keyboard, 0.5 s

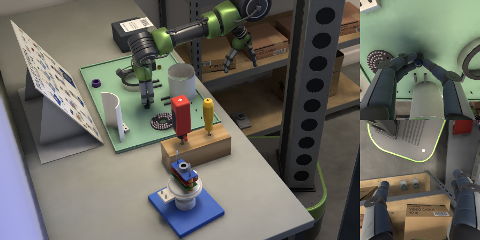R 210 1246 1882, -6 99 -15, -91 -12 -39, 126, tips 0 -75 146, 12 74 147, -12 74 147. L -154 997 1339, 1 100 -3, -24 3 97, 10, tips 0 13 146, 12 -15 147, -12 -14 147. Base. Camera 1902, -3 63 77, 100 4 0

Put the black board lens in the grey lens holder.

L> a5 r45 s46 q8 x10
